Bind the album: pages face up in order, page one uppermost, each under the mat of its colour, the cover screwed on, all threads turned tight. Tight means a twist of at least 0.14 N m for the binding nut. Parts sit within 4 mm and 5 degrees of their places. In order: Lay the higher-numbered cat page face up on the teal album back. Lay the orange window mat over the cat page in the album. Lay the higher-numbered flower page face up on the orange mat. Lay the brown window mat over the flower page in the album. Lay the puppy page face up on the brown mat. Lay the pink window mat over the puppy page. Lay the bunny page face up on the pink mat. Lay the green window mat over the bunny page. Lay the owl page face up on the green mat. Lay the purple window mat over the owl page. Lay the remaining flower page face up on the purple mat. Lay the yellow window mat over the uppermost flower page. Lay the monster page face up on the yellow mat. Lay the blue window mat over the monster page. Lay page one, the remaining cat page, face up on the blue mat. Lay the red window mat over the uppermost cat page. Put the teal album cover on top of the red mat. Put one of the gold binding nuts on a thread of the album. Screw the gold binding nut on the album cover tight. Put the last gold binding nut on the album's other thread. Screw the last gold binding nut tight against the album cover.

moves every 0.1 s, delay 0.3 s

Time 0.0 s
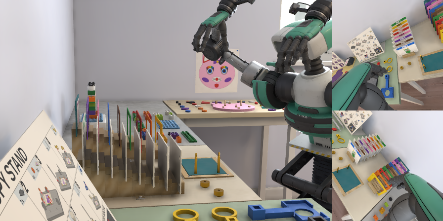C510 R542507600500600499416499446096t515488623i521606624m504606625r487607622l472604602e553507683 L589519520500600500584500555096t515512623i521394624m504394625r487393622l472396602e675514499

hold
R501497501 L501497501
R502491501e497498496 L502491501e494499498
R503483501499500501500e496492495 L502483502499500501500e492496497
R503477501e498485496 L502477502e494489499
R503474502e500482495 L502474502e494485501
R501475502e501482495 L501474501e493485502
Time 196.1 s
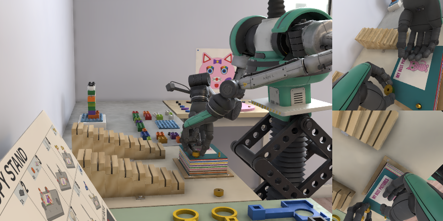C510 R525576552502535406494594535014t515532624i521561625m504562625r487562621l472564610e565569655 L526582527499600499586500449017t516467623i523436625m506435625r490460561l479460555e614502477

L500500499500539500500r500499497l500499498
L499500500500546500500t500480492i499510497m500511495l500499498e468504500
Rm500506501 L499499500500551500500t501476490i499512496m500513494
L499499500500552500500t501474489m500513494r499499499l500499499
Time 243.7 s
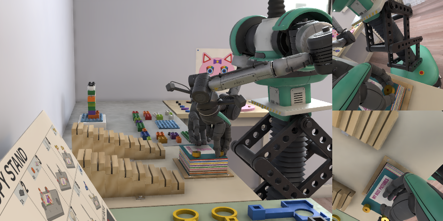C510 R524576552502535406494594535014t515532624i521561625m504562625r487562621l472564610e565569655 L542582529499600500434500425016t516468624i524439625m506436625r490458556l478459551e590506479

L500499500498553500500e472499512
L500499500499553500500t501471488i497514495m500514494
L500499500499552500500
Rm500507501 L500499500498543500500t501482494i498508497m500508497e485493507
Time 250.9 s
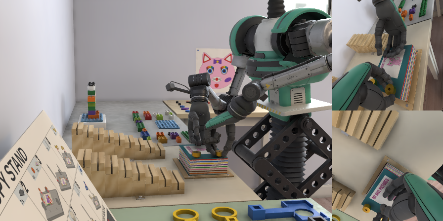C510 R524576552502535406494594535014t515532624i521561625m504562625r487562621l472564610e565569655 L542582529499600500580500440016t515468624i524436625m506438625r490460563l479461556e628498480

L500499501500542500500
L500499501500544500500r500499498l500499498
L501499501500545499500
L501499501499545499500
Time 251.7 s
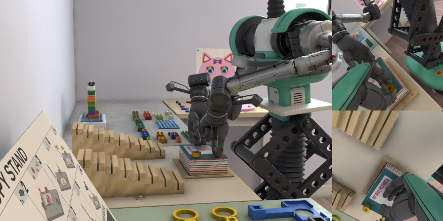C510 R524576552502535406494594535014t515532624i521561625m504562625r487562621l472564610e565569654 L541582529499600500482499402014t520468624i523435626m505442624r490459558l479460552e603505477

L503499499498533499500t493473488i498519493m501506497r500499499
L503499500499533499500e475501506
L503499499499534499500t489474489m501504498r499499499
L503498498498534500500
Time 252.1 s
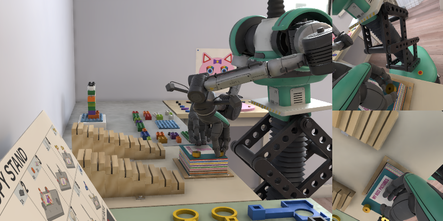C510 R524576552502535406494594535014t515532624i521561625m504562625r487562621l472564610e565569654 L541583530499600500435499424012t523467623i524435625m505444623r490458557l478458551e590507479

L504498498498533500500t483475489i498520493m501500499
L503498497498523499500t480477490m501498500
Lt483477490i499517495m501495502
Lt493480491i498519494m501494502
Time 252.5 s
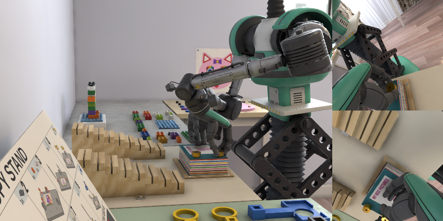C510 R524576552502535406495594535014t515532624i521561625m504561625r487562621l472564610e565569654 L541583531499600501407499463009t530465622i523433626m505449622r490457556l478458551e580508482

Lt511488497i498516496m500506498
Lt510496500i499513496
L497501494t508503503i500507498m499506497r500500501l500500501
R500505500500500499500m499508502 L497502492499498501500t505516506i500498499m500495499r501503503l500500503
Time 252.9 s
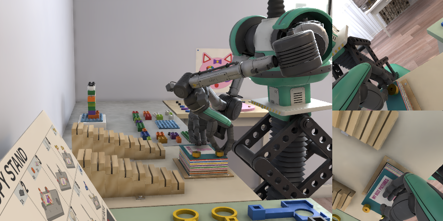C510 R525576552502535406494594534014t515532624i521561625m504562625r487562621l472564610e565568655 L543582531500600500403500476000t505449616i523439625m506442624r489457556l478458551e579508483

L497502492499496501500t506527507i500490500m500487500r500502506l501503506
L497502493498495501500t506530508i500489501m500487501r500501508l501502504
Rm499507501 L497503494498493500500t509533508i500491501m500491501r500500506
L498505495499491500500t512529505r500500504l500500502
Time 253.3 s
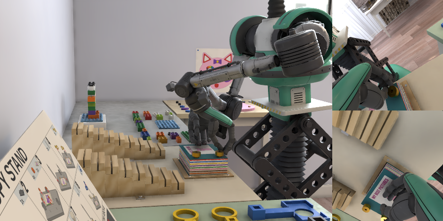C510 R525576552502535406494594534014t515532624i521561625m504562626r487562621l472564610e565568654 L543582531500600501403500475000t505450616i524438625m506439625r490459558l478459553e580508482

L499504497500489500500t510516502
L500500499500489500500t503499500
L500500500500493500500t499492500l500500502
Lt497492500
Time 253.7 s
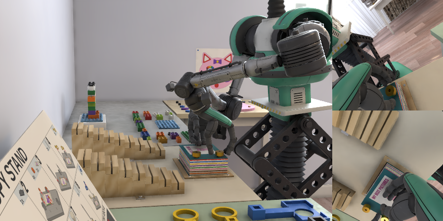C510 R524577552502535406494593535014t515532624i521561625m504562626r487562621l472564610e565568654 L542582529499600500406499465042t515485625i523428626m506428625r490460565l478461557e582508481

Rm500506500 Ll501500501
hold
R500504501t500498500i500502500m500509500r500502500l500502500 L500499500t500501500i500499500m500498500
R500499502t500492501i500508500m500516501r500508500l500507500 L500493500t500507500i500493500m500493500
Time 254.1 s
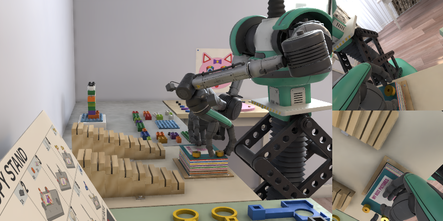C510 R524576552502535406494593535014t515532624i521561625m504562625r487562621l472564610e565568654 L542582529500600500410500457037t515479625i523428626m506428625r490460566l478461559e583508481

R500493503t500487500i500513500m499524500r500511500l501510500 L500485499499499500500t500512500i500488500m500488500
R499484512t500489500m499523499r500511500l500510500 L501472492499494500500t500511500i500489500m500489500e512488495
R498476524t500493500m500516499 L503461485500489500500e523484492
R497475533m501500500 L505461480501485500500
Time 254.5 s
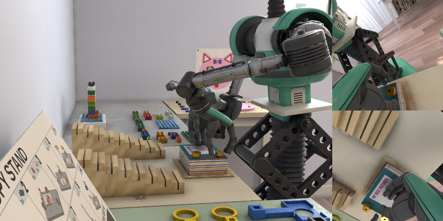C510 R525575552502535406495593535030t515525625i521569626m504572625r487569621l473571610e565568654 L542579529499600499410499457049t515485625i523421626m506421626r490460566l479461559e584507481

R497480538m500491501e495498527 L506468477501483500500
R497484539m500490501e494496532 L505474476500482500500
R496486537m500493501 L504477477500483500500
R497489530 L503481481500486499500
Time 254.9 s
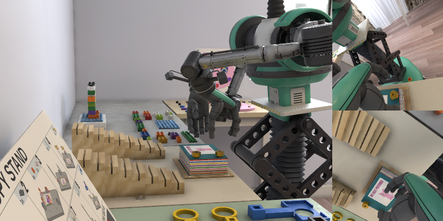C510 R524566565502535406495594534045t515518625i521575625m504582625r487576621l472577610e564568662 L544564521499600500421499439062t515492625i524415626m506414626r490460566l479461559e596501477

R498492523e498496519 L503486486500490499500
R499495513e496496515 L501492492500495500500
L500497497500498500500
hold
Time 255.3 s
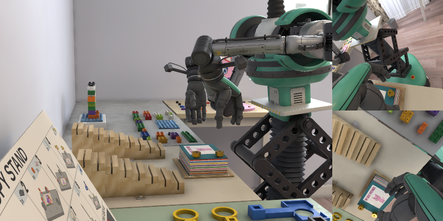C510 R522561579502534406495594534042t515518625i521575625m504575626r487576621l472577610e563567672 L545555513499600500435499424062t515492625i524415626m506414626r490460566l479461559e605500477

hold
R500500500
hold
hold
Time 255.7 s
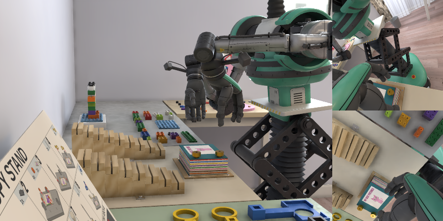C510 R522560580502534406495594534042t515518625i521575625m504575626r487576621l472577610e562566674 L545555512499600500437499423062t515492625i524415626m506414626r490460566l479461559e606500477

hold
hold
hold
hold
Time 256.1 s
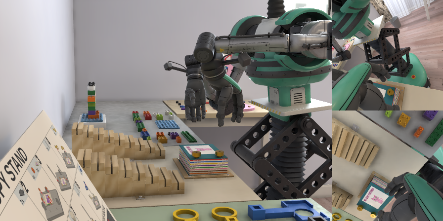C510 R522560580502534406495594534042t515518625i521575625m504575626r487576621l472577610e562566674 L545555512499600500437499423062t515492625i524415626m506414626r490460566l479461559e606500477

hold
hold
hold
hold
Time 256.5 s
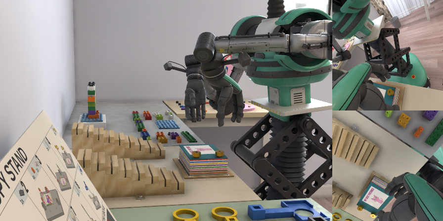C510 R522560580502534406495594534042t515518625i521575625m504575626r487576621l472577610e562566674 L545555512499600500437499423062t515492625i524415626m506414626r490460566l479461559e606500477

done
